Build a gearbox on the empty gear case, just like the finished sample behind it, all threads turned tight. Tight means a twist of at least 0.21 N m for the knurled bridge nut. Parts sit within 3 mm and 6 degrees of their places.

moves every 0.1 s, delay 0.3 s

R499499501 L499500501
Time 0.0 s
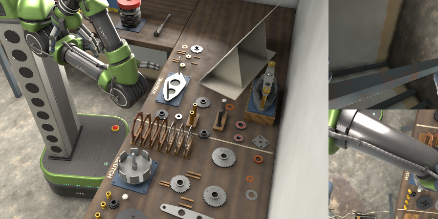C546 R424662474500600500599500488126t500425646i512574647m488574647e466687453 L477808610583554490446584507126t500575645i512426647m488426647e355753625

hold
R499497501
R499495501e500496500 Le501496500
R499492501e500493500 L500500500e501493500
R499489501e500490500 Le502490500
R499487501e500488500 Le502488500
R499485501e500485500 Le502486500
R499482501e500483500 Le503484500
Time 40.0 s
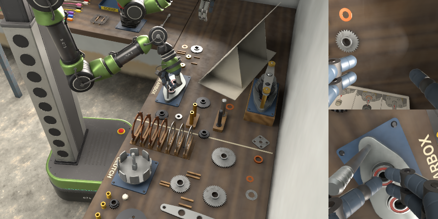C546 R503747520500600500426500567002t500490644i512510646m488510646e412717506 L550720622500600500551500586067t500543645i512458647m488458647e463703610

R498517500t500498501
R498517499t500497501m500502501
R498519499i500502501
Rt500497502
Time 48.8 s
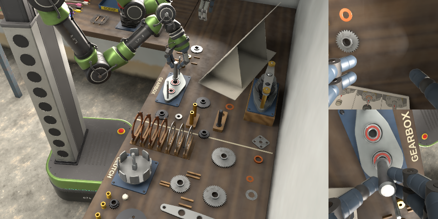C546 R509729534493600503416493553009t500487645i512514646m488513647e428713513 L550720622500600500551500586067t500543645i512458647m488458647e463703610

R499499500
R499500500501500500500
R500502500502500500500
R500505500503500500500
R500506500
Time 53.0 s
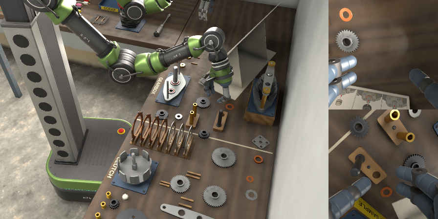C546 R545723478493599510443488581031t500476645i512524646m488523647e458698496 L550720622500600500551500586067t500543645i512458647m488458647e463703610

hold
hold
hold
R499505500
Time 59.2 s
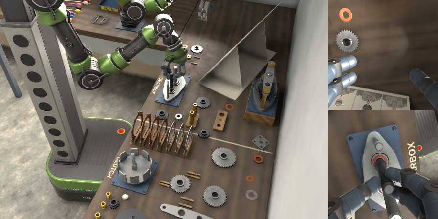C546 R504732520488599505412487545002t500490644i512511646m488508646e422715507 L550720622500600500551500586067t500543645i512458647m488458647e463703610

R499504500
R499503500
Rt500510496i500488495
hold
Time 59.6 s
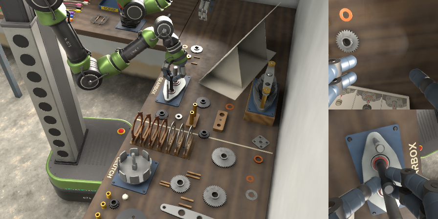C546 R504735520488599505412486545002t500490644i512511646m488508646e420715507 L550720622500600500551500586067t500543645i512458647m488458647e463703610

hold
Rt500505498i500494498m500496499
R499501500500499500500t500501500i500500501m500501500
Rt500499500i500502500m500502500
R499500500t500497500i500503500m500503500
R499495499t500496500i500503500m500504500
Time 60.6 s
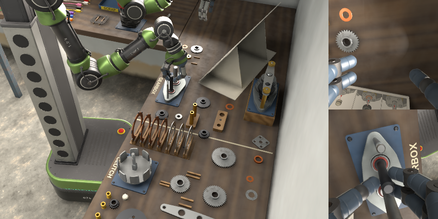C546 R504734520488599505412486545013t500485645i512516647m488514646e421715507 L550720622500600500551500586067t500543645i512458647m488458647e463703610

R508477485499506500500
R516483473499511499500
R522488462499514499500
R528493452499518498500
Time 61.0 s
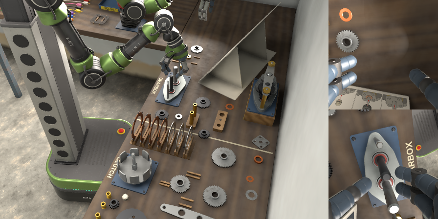C546 R506725518488599505413487547030t500476645i512523646m488523646e426714508 L550720622500600500551500586067t500543645i512458647m488458647e463703610

R531497447499519498500
R532502445498519498500
R531506447498518498500
R526512454498515498500
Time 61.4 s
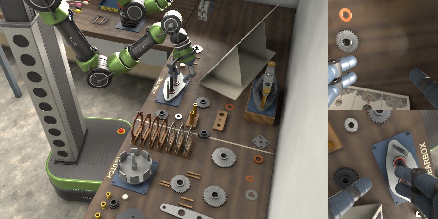C546 R514723504490599507423488563030t500476645i512523647m488523646e434712505 L550720622500600500551500586067t500543645i512458647m488458647e463703610

R520516463498512498500
R513517476499508498500
R507515486
R502510494499502499500
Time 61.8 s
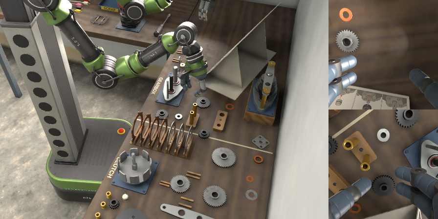C546 R524726488493600506436491576030t500476645i512523647m488523646e440709501 L550720622500600500551500586067t500543645i512458647m488458647e463703610

hold
hold
hold
hold
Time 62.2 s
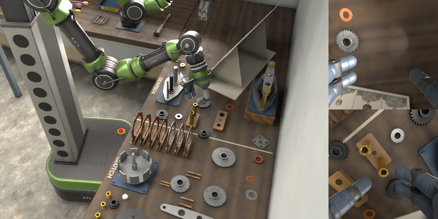C546 R526730484495600506439492579030t500476645i512523647m488523646e440709500 L550720622500600500551500586067t500543645i512458647m488458647e463703610

R499505501
R499511501
R499520501
R499525500501500499500
R499524500
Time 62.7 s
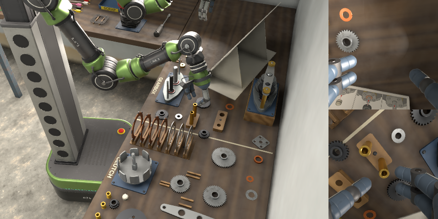C546 R526732484495600506439492579030t500476645i512523647m488523646e439710500 L550720622500600500551500586067t500543645i512458647m488458647e463703610

R499520500
R499512500
hold
hold
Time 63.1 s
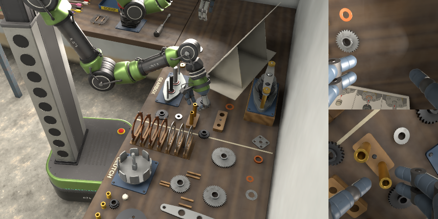C546 R526740484495600506439492579030t500476645i512523647m488523646e436711500 L550720622500600500551500586067t500543645i512458647m488458647e463703610

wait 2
Rt500504500i500495500m500496500
hold
Ri500495500m500496500
Rt500503501i500495500m500496500
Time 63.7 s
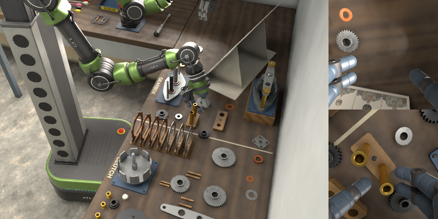C546 R526742484495600506439492579030t500476645i512523647m488523646e436711500 L550720622500600500551500586067t500543645i512458647m488458647e463703610

Rt500503500i500495500m500496500
Rt500504500i500495500m500496500
Rt500505500i500495500m500496500
Ri500495500m500496500
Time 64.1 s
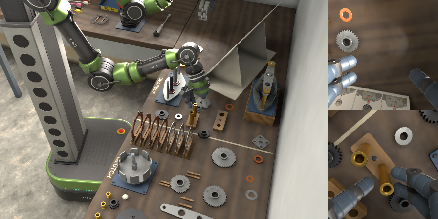C546 R526742484495600506439492579021t500480645i512517647m488518646e436711500 L550720622500600500551500586067t500543645i512458647m488458647e463703610

Rt500504500i500495500m500496500
Rt500505500i500495500m500496500
Rt500499500i500499500m500495500
Rt500502499i500497499m500498499
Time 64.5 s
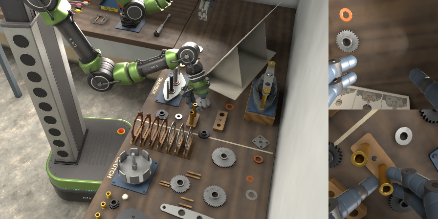C546 R526741484495600506439492579010t500485645i512512647m488514646e436711500 L550720622500600500551500586067t500543645i512458647m488458647e463703610

Rt500507497i500494497m500496498
Rt500510496i500493497m500495498
R499496500t500507497i500495498m500496498
R499491500t500507497m500494498
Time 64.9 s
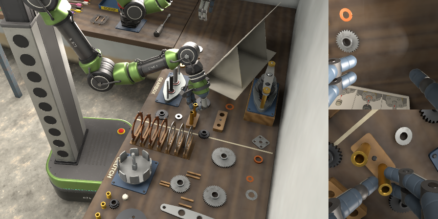C546 R526741484495600506439492579007t500486646i512509647m488511647e436711500 L550720622500600500551500586067t500543645i512458647m488458647e463703610

R499483500i500495498
R499474500t500506498
R499470502499499500500
R498470506499497500500t500507497i500494498m500493497
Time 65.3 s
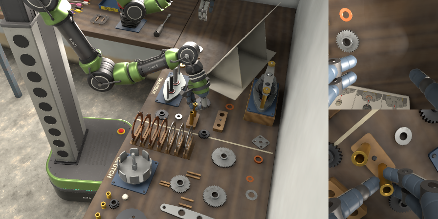C546 R526741484495600506439492579005t500488645i512508646m488512646e436711500 L550720622500600500551500586067t500543645i512458647m488458647e463703610

R496474514500495500500t500509497m500492497
R494476525500491500500t500510496i500493497m500491496
R492478537500486501500
R490478547500482501500t500509496
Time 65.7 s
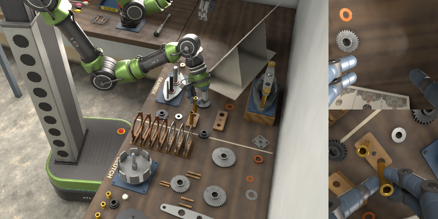C546 R526731486495600506437493578005t500488645i512508646m488511646e439710501 L550720622500600500551500586067t500543645i512458647m488458647e463703610

R488478553500479501500
R487478556501478500500
R487479557501478500500
R487481557501477500500
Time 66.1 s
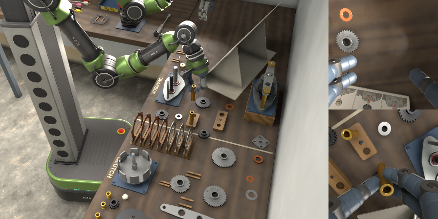C546 R524724496494600505428492569004t500488645i512508646m488511646e439710503 L550720622500600500551500586067t500543645i512458647m488458647e463703610

R488482557500477501500
R488482557500477501500
R488484556501478501500
R488485554501478500500
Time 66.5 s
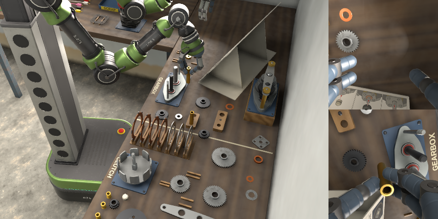C546 R520718515493600503412492548004t500488645i512508646m488511646e439710509 L550720622500600500551500586067t500543645i512458647m488458647e463703610

R488488550501480500500
R489491544500483500500
R491495534500487500500
R494499524501490500500
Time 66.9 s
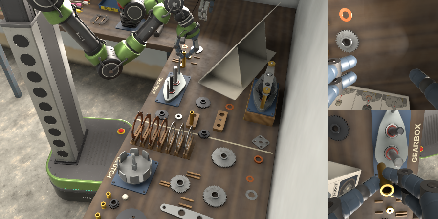C546 R517712534492600501403492523004t500488645i512508646m488511646e440708516 L550720622500600500551500586067t500543645i512458647m488458647e463703610

R496501514501494500500
hold
hold
hold
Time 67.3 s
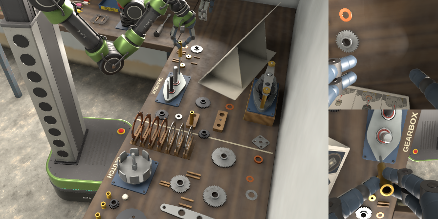C546 R514710547492600499401492506004t500488645i512508646m488511646e440707520 L550720622500600500551500586067t500543645i512458647m488458647e463703610

R499499500
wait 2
R500502498500500501500
R500504498500500502500
R500506498
R500506498
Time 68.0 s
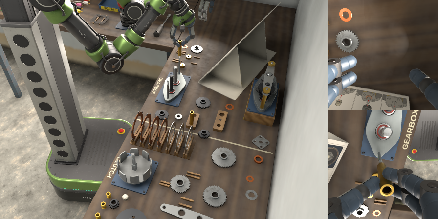C546 R514711549491600500400491503004t500488645i512508646m488511646e440707521 L550720622500600500551500586067t500543645i512458647m488458647e463703610

R499506499
R499507499
R498511499
R499516499
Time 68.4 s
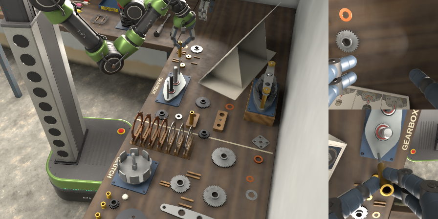C546 R514713549490599500401490503004t500488645i512508646m488511646e440708520 L550720622500600500551500586067t500543645i512458647m488458647e463703610

R499520499
R499522499
R499521499
R498522499
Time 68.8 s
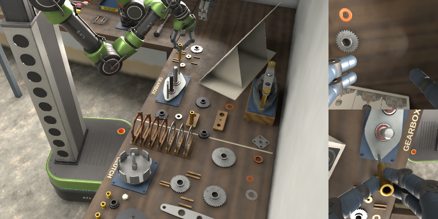C546 R514716549490599500401490503004t500488645i512508646m488511646e438708519 L550720622500600500551500586067t500543645i512458647m488458647e463703610

R498521499
R499521500
R499521500
R499522500
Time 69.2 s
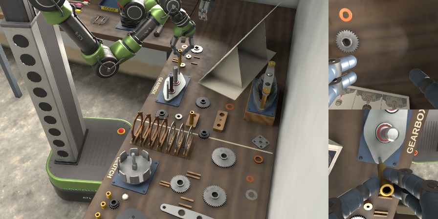C546 R514725548489599500401489503004t500488645i512508646m488511646e434710517 L550720622500600500551500586067t500543645i512458647m488458647e463703610

R499522499
R499521499
R499515499
R499508500
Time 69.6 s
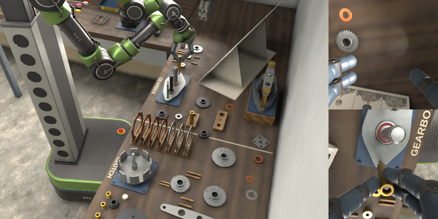C546 R514731549489599500401489503004t500488645i512508646m488511646e432711516 L550720622500600500551500586067t500543645i512458647m488458647e463703610

R499503500
hold
hold
hold
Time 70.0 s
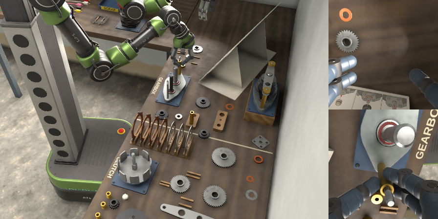C546 R514737548490599500401490503004t500488645i512508646m488511646e430712515 L550720622500600500551500586067t500543645i512458647m488458647e463703610

R499500499t500504499i500497499m500495498
R499500499500499500500t500501500i500499500m500499500
R499499499t500499500i500502500m500501500
R499498499t500497500i500503500m500503500
R499494499t500496500i500504500m500504500
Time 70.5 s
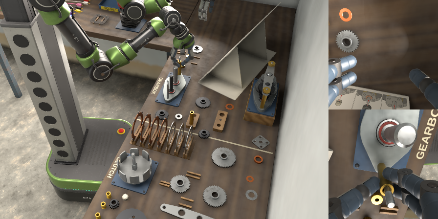C546 R514738548490599500401490503005t500488645i512508647m488512646e430712515 L550720622500600500551500586067t500543645i512458647m488458647e463703610

R499488500t500491500i500511500m500508500
R499477500t500491500i500513500m500510500
R499469500i500510500m500507500
R499465499i500505500m500503500
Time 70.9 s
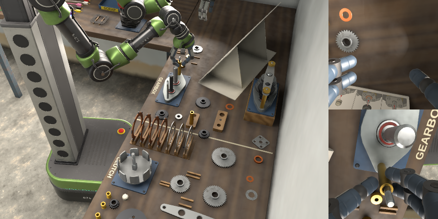C546 R514736548489599500401489502015t500483645i512513647m488516647e430712515 L550720622500600500551500586067t500543645i512458647m488458647e463703610

R499468496500501500500
R500475487500504500500
R502484476500509500500
R503492462500514500500
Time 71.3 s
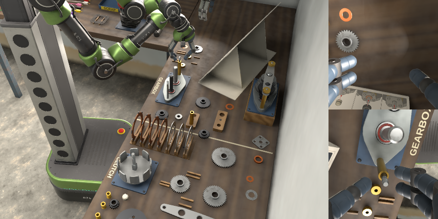C546 R514726548490599500401490503029t500476645i512523647m488523647e434711517 L550720622500600500551500586067t500543645i512458647m488458647e463703610

R504496452500517500500
R505499445500520499500
R506501441500522499500
R506503440500523499500
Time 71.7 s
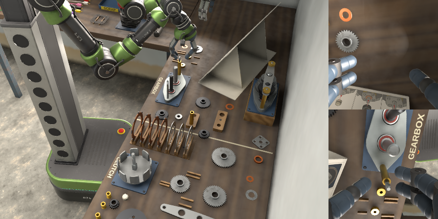C546 R515722538490599501402490516029t500476645i512523647m488523647e435711515 L550720622500600500551500586067t500543645i512458647m488458647e463703610

R506504439500523499500
R506505439499523500500
R506505439499523500500
R506506439499523500500
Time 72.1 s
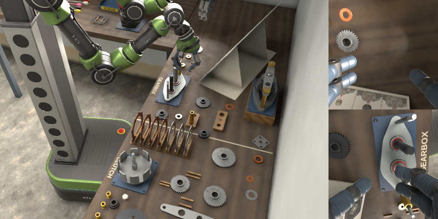C546 R517722520491600504408490538029t500476645i512523647m488523647e434711510 L550720622500600500551500586067t500543645i512458647m488458647e463703610

R506506439499523499500
R506508440499522499500
R505508442499521499500
R505509449499519499500
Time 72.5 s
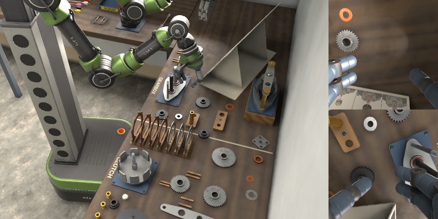C546 R520725497493600506424491564030t500476645i512523647m488523647e435711503 L550720622500600500551500586067t500543645i512458647m488458647e463703610

R504509457499516499500
R503509469499511500500
R501508479499507500500
R500506489499504500500
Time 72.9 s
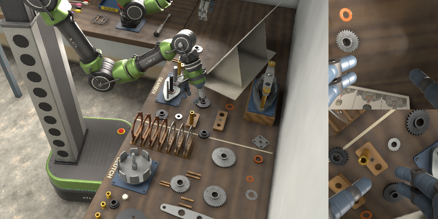C546 R522728479495600507440491580030t500476645i512523647m488523647e437710498 L550720622500600500551500586067t500543645i512458647m488458647e463703610

hold
hold
hold
R499504500
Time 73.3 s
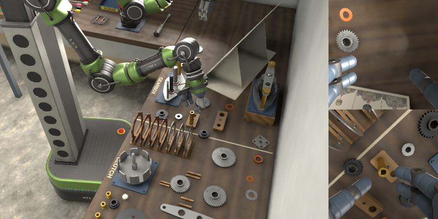C546 R522730474496600507445492583030t500476645i512523647m488523647e438710497 L550720622500600500551500586067t500543645i512458647m488458647e463703610

R499510500
R498519501
R498525501
R499525501
R499520500
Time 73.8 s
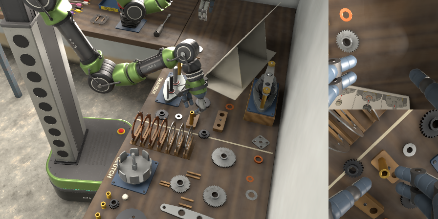C546 R522733474496600507446492584030t500476645i512523647m488523647e436711497 L550720622500600500551500586067t500543645i512458647m488458647e463703610

R499511500
R499505500
R499501500
hold
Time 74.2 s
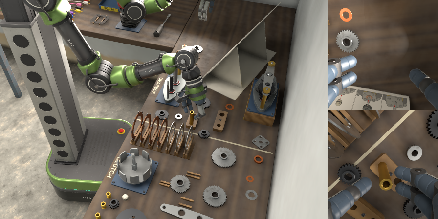C546 R522740474496600507446492584030t500476645i512523647m488523647e434712497 L550720622500600500551500586067t500543645i512458647m488458647e463703610

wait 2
Rt500504500i500495500m500495500
hold
Rt500504500i500495500m500495500
Rt500504500i500495500m500495500
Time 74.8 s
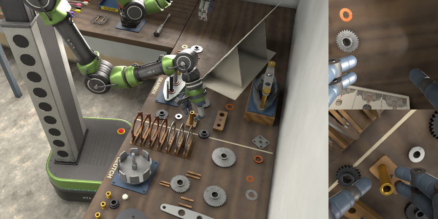C546 R522741474496600506446492584029t500476645i512523647m488523647e434712498 L550720622500600500551500586067t500543645i512458647m488458647e463703610

Rt500504500i500495500m500495500
Rt500504500i500495500m500495500
Rt500504500i500495500m500495500
Rt500504500i500495500m500495500
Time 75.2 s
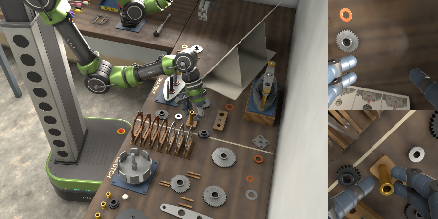C546 R522741474496600506446492584019t500481645i512517647m488517647e434712498 L550720622500600500551500586067t500543645i512458647m488458647e463703610

Rt500504500i500495500m500495500
Rt500499501i500494500m500499500
Rt500501499i500498499m500498499
Rt500506498i500496498m500495498
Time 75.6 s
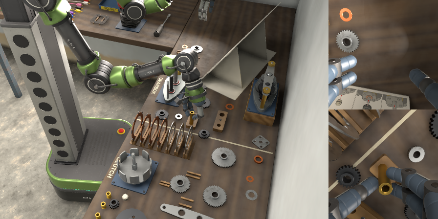C546 R522741474496600507446492584008t500486645i512511647m488512647e434712498 L550720622500600500551500586067t500543645i512458647m488458647e463703610

Rt500509496i500496497m500494497
hold
R499496500i500495498m500493497
R499490500
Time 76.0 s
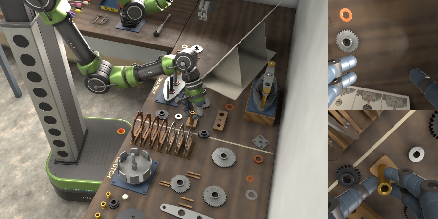C546 R522741474496600506446492584007t500486645i512509647m488511647e434712498 L550720622500600500551500586067t500543645i512458647m488458647e463703610

R499481500t500506498
R499473500
R497468503500499500500
R495467507500496500500t500508497i500495498m500492497
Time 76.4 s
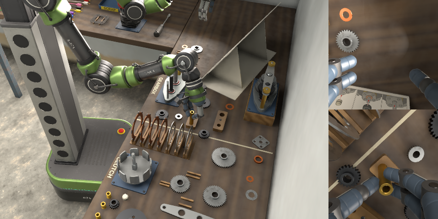C546 R522740474496600507446492584005t500488645i512509646m488511646e434712497 L550720622500600500551500586067t500543645i512458647m488458647e463703610

R490469516500492500500t500509497i500494498
R483470525500487500500t500510496i500493497m500491496
R477471534500482500500
R474471539500479500500
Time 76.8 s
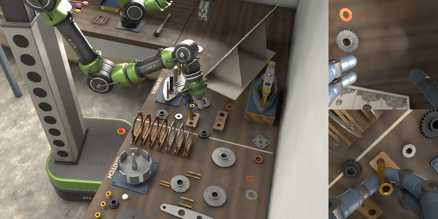C546 R521730475496600506444492582005t500488645i512509646m488510646e437711498 L550720622500600500551500586067t500543645i512458647m488458647e463703610

R472472542501477501500
R472474543501476501500
R473476542501476501500
R474479540500477501500
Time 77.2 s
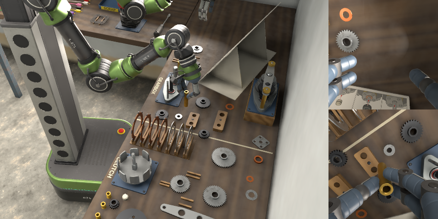C546 R514720486495600505428493569004t500488645i512508646m488510646e433712501 L550720622500600500551500586067t500543645i512458647m488458647e463703610

R476483536500478501500
R479487531500481500500
R483492524501485500500
R487498517501490500500
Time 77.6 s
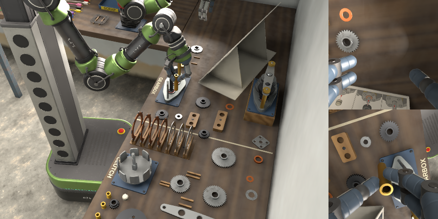C546 R505712501493600503412492547004t500488645i512508646m488510646e430713504 L550720622500600500551500586067t500543645i512458647m488458647e463703610

R492501510501494501500
R496501505
hold
hold
